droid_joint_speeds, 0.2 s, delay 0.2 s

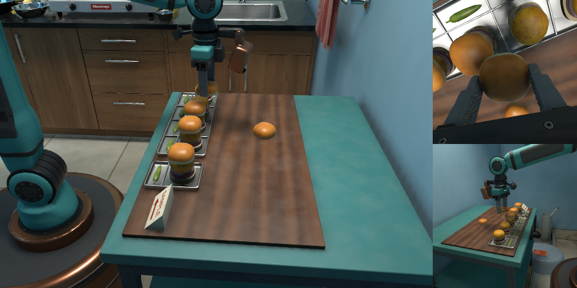R joints -8 -6 109 -1 76 18, 588 75 126, 0 -1 -100, 17 99 -1, 56. Base. Camera 712 -794 518, -10 83 -55, 99 11 -1

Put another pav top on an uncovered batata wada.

[-0.05, 0.01, 0.13, 0.01, -0.13, -0.07, 0.52, 0.000, 0.000, 0.00]
